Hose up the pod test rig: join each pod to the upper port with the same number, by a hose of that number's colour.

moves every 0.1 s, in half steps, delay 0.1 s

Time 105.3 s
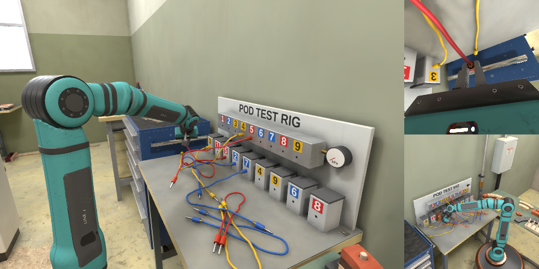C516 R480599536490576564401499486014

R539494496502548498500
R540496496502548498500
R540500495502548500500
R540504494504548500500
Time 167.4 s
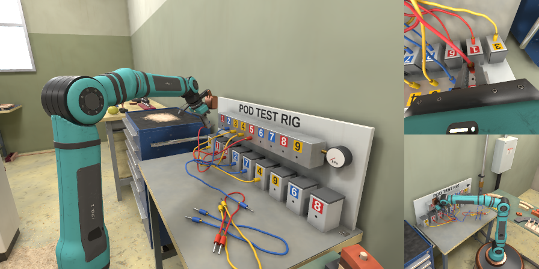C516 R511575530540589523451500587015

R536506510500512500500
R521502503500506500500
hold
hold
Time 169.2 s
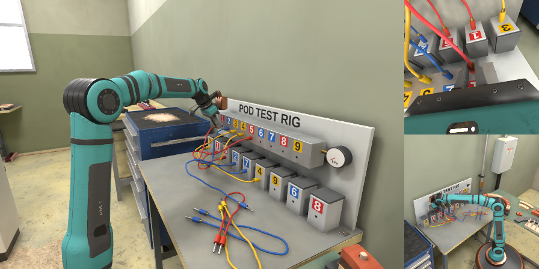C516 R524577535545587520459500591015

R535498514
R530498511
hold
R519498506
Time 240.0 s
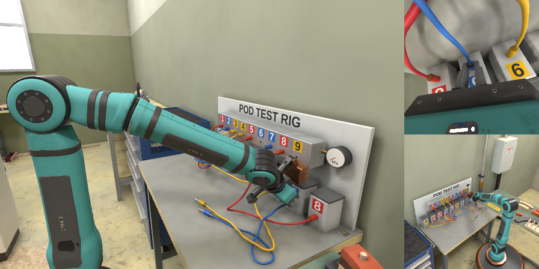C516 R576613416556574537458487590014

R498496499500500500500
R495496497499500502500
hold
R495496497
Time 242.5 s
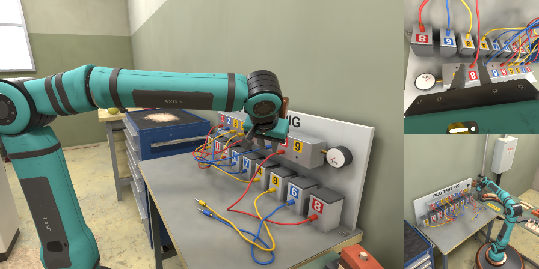C516 R552561412526577558414492550027

R404468498495450498500
R401494498495450498500
R401522497495450498500
R410546498497450497500
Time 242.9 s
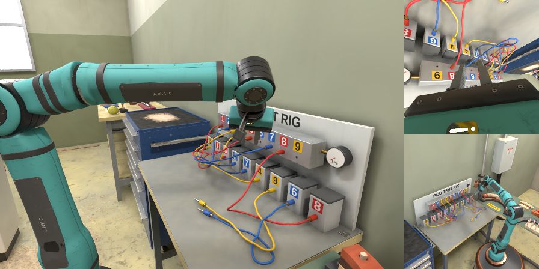C516 R537557412510579560403495523027

R420564498497450496500
R429578497498450496500
R436588498498450498500
R442598497496450498500
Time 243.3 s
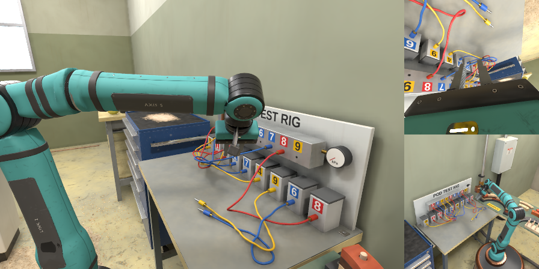C516 R525566412497580560400498499027

R448606496496450496500
R456608495497452495500
R464606496499456496500
R476586497499466497500
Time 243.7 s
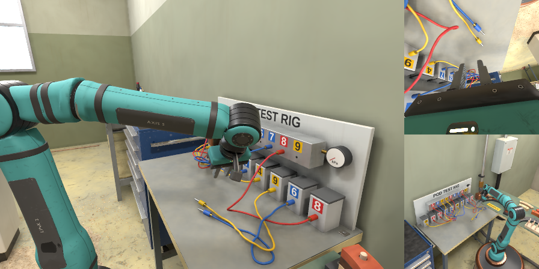C516 R516583411482581556404500470027

R485552499
R492520499
hold
hold
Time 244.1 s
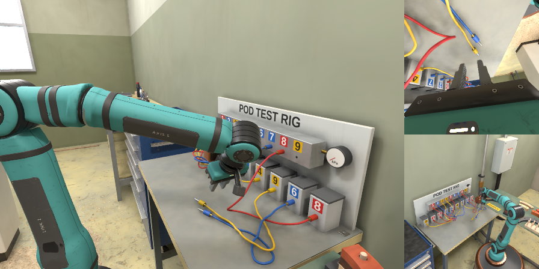C516 R513594411475582552410500456027

hold
R484510523502494501500
R468524549502486501500
R453544573504478502500
R447556581505472503500
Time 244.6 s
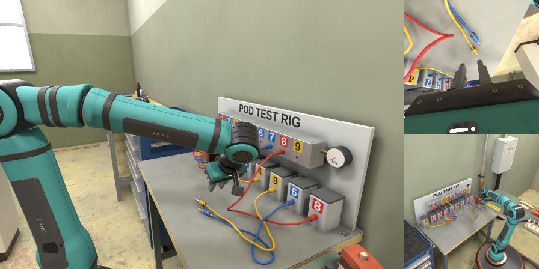C516 R512595413474581552411500455027

R450570573506466506500
R457576558507464504500
R470576540507474505500
R482568524505486504500
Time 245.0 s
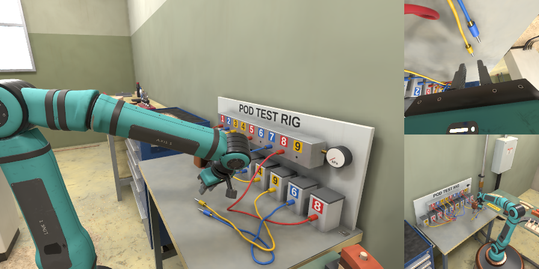C516 R503607426463579548421500439027

R490554512505494504500
R495544506503498503500
R496534502
R497526500501500501500
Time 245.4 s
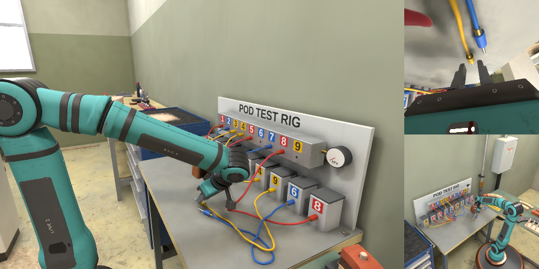C516 R501617430458577547425500434027

hold
hold
R499500499
R499498499500500500473
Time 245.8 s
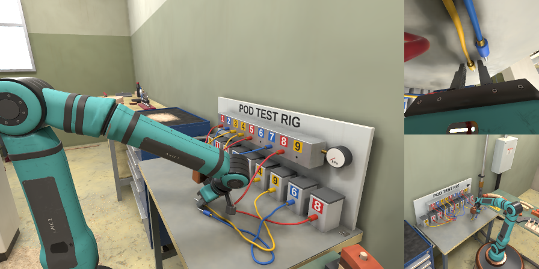C516 R501621430457577548425500434027

hold
hold
hold
hold
hold
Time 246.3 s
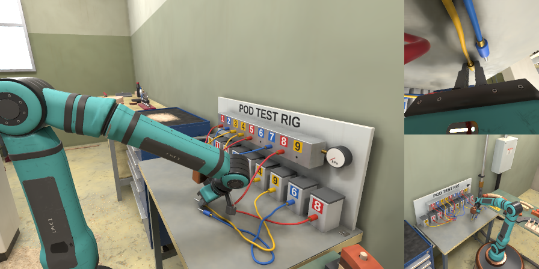C516 R501621430457577548425500434014

R500474497500508500500
R501448493500516500500
R502426486501528498500
R504418480501538498500
R507418475500544500500
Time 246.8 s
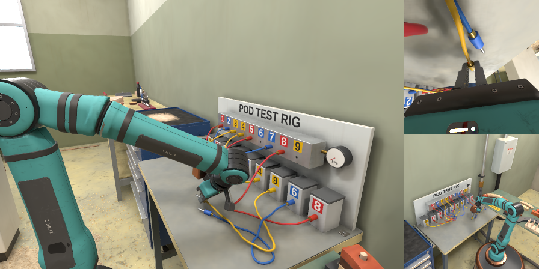C516 R502615429461577551420500439014

R510420471500548500500
R514424469500548500500
R515426465500548500500
R520426463501548498500
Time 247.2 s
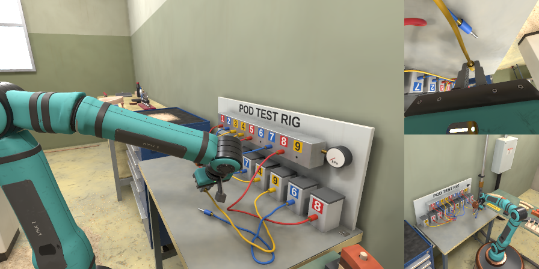C516 R503601424475577559407499462014

R524428459499548497500
R527430459499548498500
R530432459500548500500
R535434460500548500500
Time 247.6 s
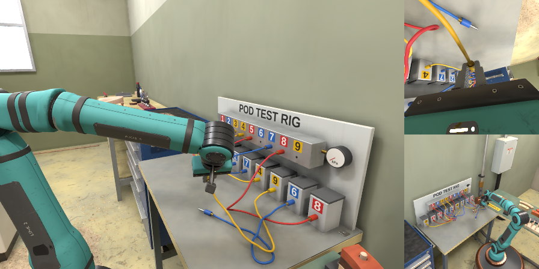C516 R507591419491577564401500486014

R540436459500548500500
R545440463500546500500
R551442465500548498500
R557448468500548498500
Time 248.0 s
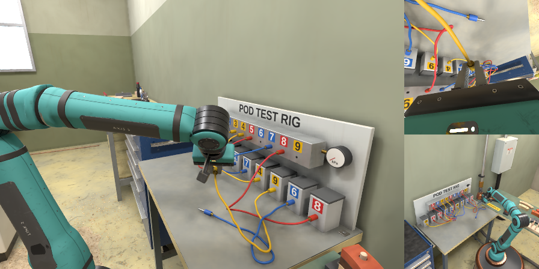C516 R514579412510577563401499517014

R563452471500548498500
R568460476500548500500
R573464482500548500500
R576472488500548500500
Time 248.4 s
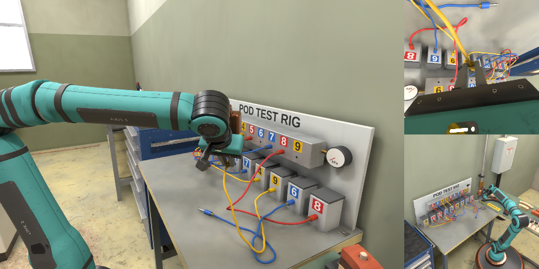C516 R524571407527577558410500543014

R579478494499548498500
R580488502499548498500
R580496509499548498500
R578504519499548498500
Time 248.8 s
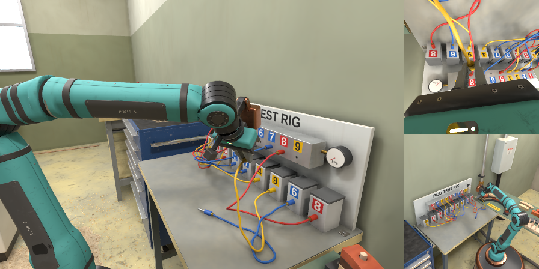C516 R537568406542577548425499566014

R577512525499548499500
R573518531500548497500
R572524534500544497500
R574528540501532498500
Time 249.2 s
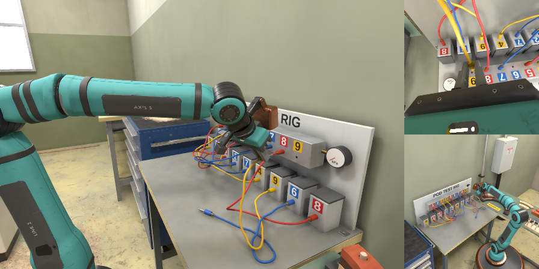C516 R551569409553577534446500584015

R576528544500518500500
R572524540500508500500
R560518532
R537510519
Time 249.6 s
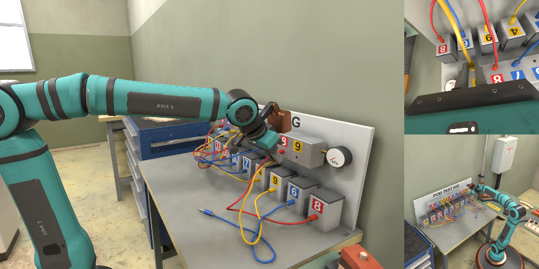C516 R563574416558577526459500591015

R517502510
hold
hold
hold
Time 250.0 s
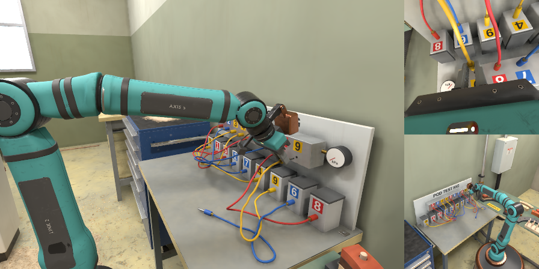C516 R568576418558577526459500591015

R503498503
R510498507501500498500
R516498507
R518498508
R520496509501500498500
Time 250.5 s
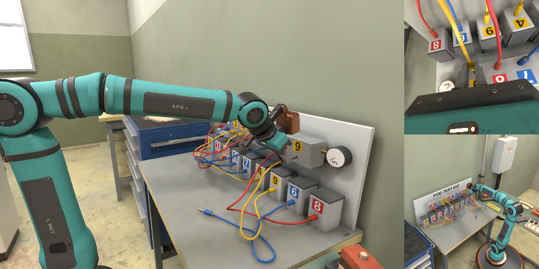C516 R570576420558577526459500591015

R523496512
R527496514502500496500
R527498514
R526498516502500495500
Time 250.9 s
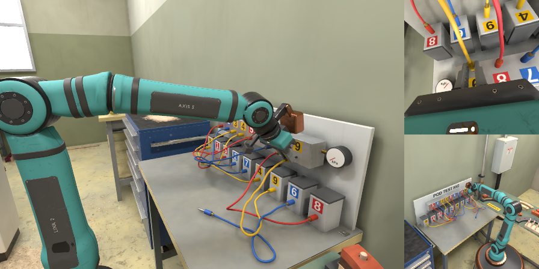C516 R574576421559576527459500591015

R531498518
R531498518
R533500519502498495500
R526500516
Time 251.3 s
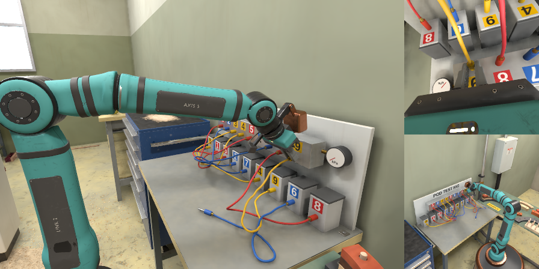C516 R578575423559576526459500591015

R518500513503500493500
R518500513
R517500512
R510498507502500496500
R502498501501500498500
R496496498502500501500
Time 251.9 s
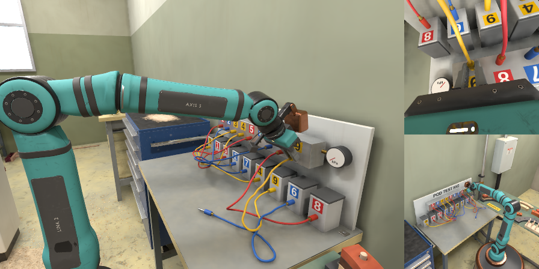C516 R578575423559576526459501591014

R493496497501500503500
R493496497
hold
hold
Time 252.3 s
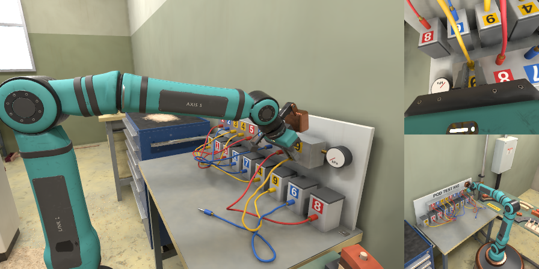C516 R578575423558577526459500591014

hold
R496496498500500500500
hold
hold
hold
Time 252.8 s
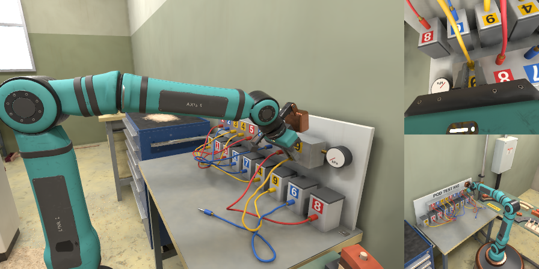C516 R578575423558577527459500591014

R495496498500500500513
hold
hold
hold
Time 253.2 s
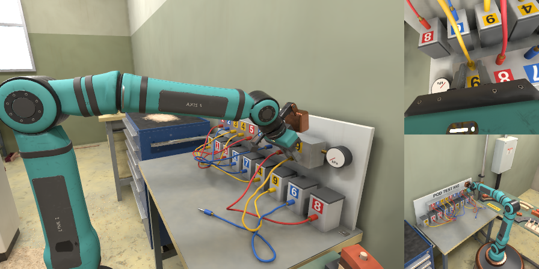C516 R578575423558577527459499591027

R493490497
R478470490
R461446480498496499500
R443426475497484501500
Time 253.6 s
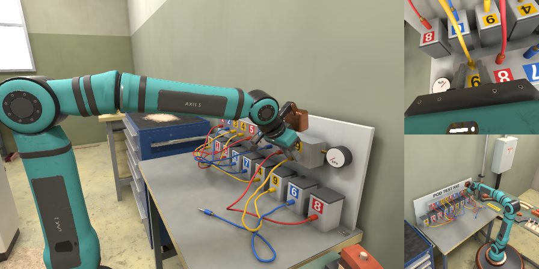C516 R577574422558577527459500591027

R434420470497472503500
R429426468498462504500
R427438467497456505500
R426452464497454505500
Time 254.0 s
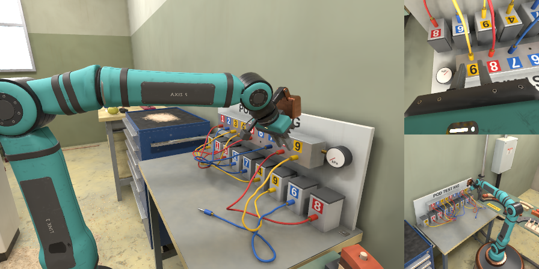C516 R567562418554578532448501585027

R423464463497454505500
R423478461496454505500
R422488461497454503500
R423498463496454504500
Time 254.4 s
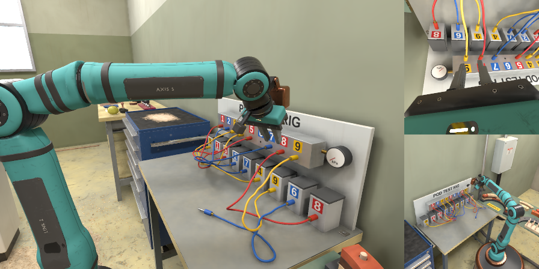C516 R555556412542580543427501569027

R424508462495454504500
R425516461495454504500
R425524460495454503500
R426532460496454505500
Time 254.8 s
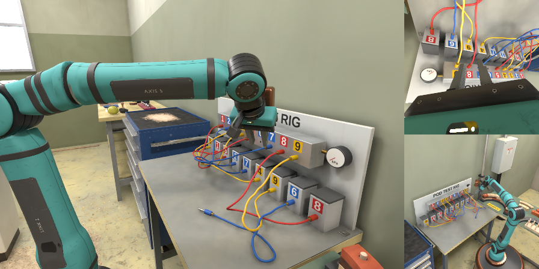C516 R543556405528581551412501547027

R429540460495454504500
R430550462495454504500
R432560462494454502500
R437570465494456501500
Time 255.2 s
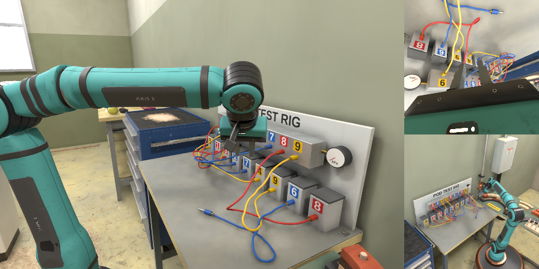C516 R533561400515583554403501526027

R447568470494464501500
R466548479496476502500
hold
hold
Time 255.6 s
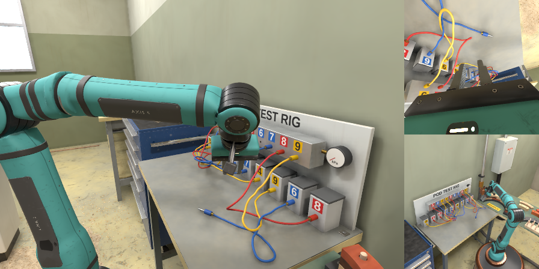C516 R523572394502584554400501502027

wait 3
R498498500
hold
R498498502
hold
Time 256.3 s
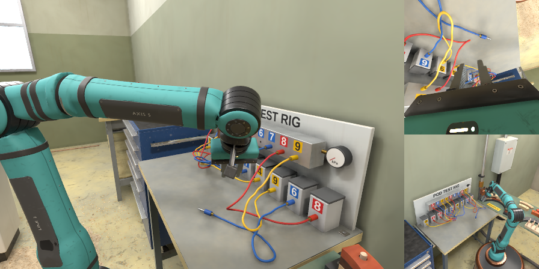C516 R522574394499585553400500499027

hold
hold
R490506520500486500500
R480514538502472500500
R475526551504460500500
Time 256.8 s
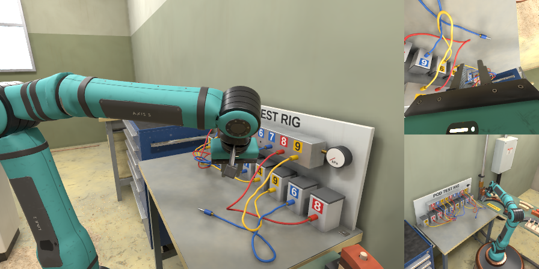C516 R522574395499585553400500498027

R473534548504454500500
R474542541504452501500
R476546536504452501500
R479548532504452501500
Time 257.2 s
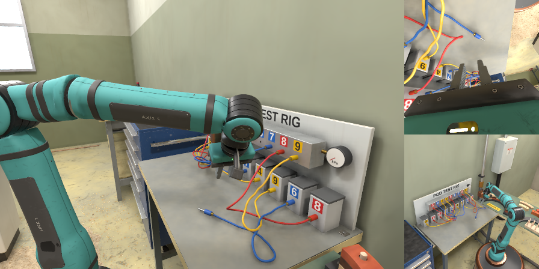C516 R518580403486584552404500473027

R481546529504452501500
R482548527504452502500
R481550524503452504500
R482554522504452505500
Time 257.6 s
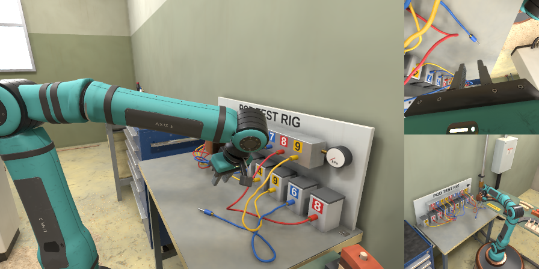C516 R515588408471583548415500448027

R483556520503452502500
R485564516503452503500
R485564513503456503500
R488548508503468503500
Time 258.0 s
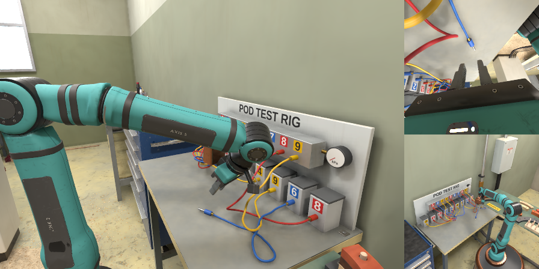C516 R512598412457581539432500426027

hold
R497506500500494500500
hold
hold
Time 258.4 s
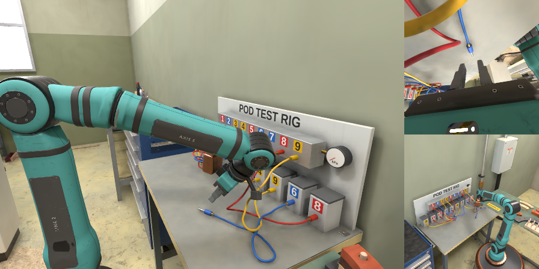C516 R511604413451580534443500418027

R498498501
R490510507501500502500
R477532516502500503500
R469554519503500505500
R472562516503500505500
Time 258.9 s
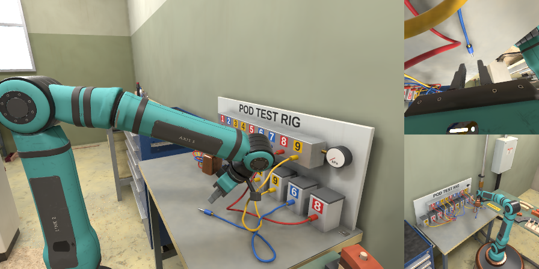C516 R510606413450580534443500418027

R481560511503500505500
R489550505503500505500
R492540503
R496530501
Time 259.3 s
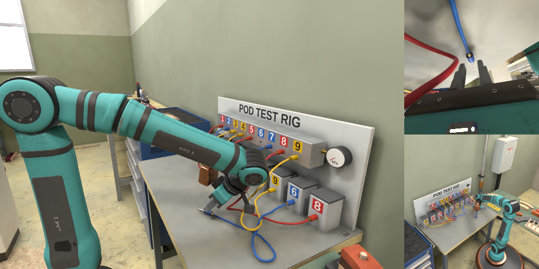C516 R506616416448578535444500417027

R497520499501500502500
hold
hold
R498500501
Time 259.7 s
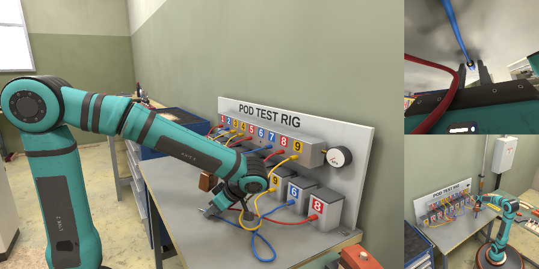C516 R506621416447577536444500417027

R498498501500500500473
hold
hold
R497498499
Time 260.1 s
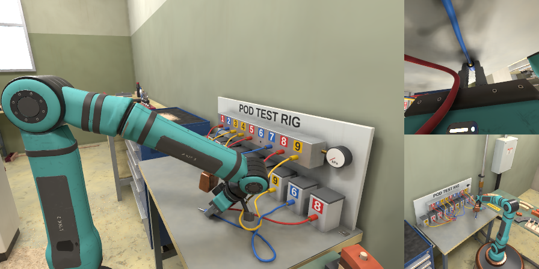C516 R506621416447576536443500418015

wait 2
R493476500499514498500
R488454501499528498500
R484432502500540497500
R484426502500544497500
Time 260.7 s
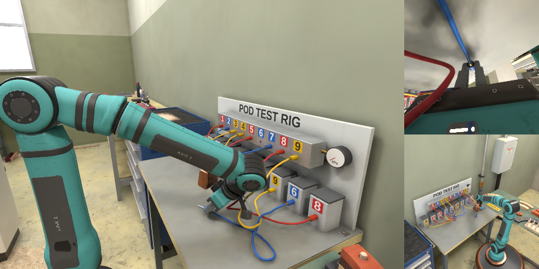C516 R505617416450577540436499423015

R484426503500546500500
R486426506500546500500
R485426508500546500500
R489426512500544497500
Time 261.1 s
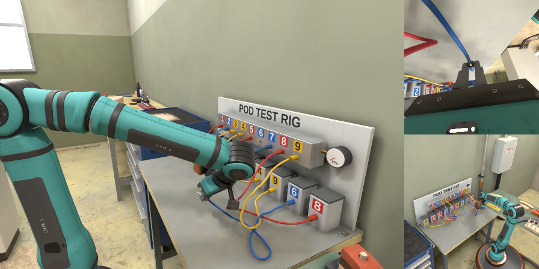C516 R503605417463577552418500442015

R490426515499544497500
R495426518499546497500
R498428521500546500500
R503430525500546500500
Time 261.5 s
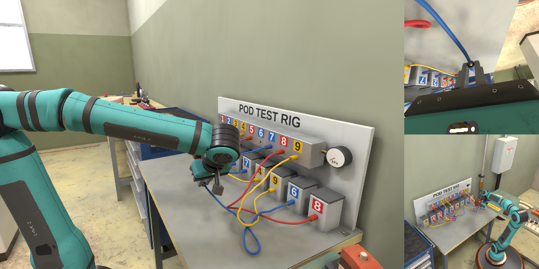C516 R502593419478578559406500465014

R507432530500546500500
R510434532501546498500
R514436535500546498500
R516438536500546498500
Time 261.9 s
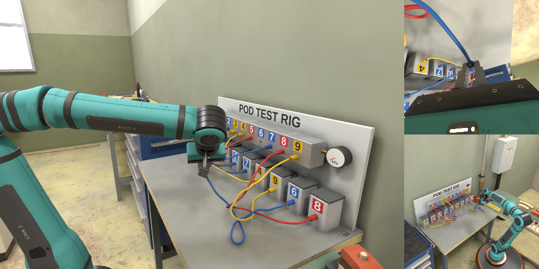C516 R503583424492578562401500488014

R518440539500546500500
R518440540500546500500
R521440541500546500500
R520444540498542498500
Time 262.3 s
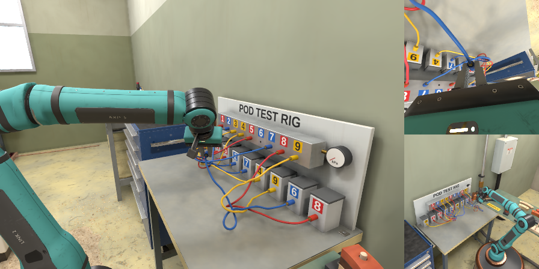C516 R507572431510579561402500518014

R514460528500530498500
R506478515
hold
R500496500500502500500
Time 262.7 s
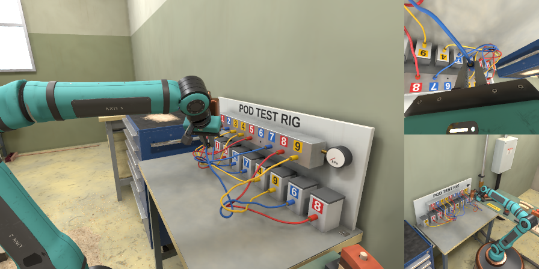C516 R509566436521579558406500533014

hold
hold
hold
hold
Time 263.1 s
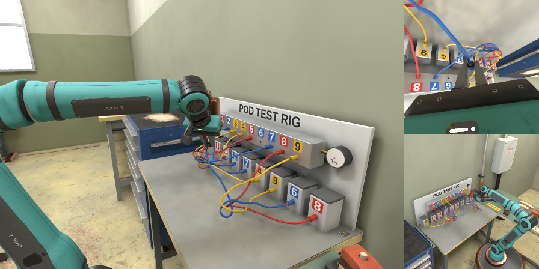C516 R509566436521579558406500534014

hold
R521504516500504500500
R543508536500512500500
R563512551500524500500
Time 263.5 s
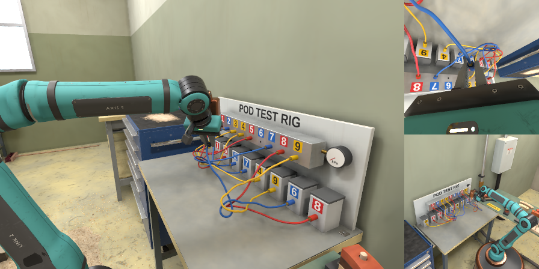C516 R510566437522579557406500535014

R570514554502536499500
R568514552504546498500
R565512546503550496500
R562510543502552496500
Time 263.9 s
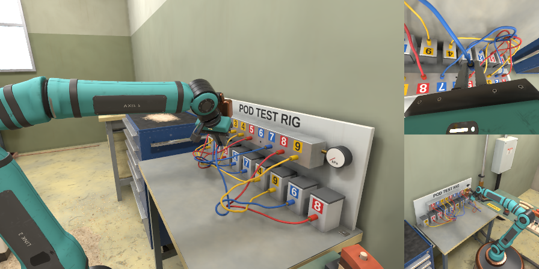C516 R521569445530579553413500550014

R561510541502550496500
R564512539503550498500
R565514538501550499500
R570514536501550499500
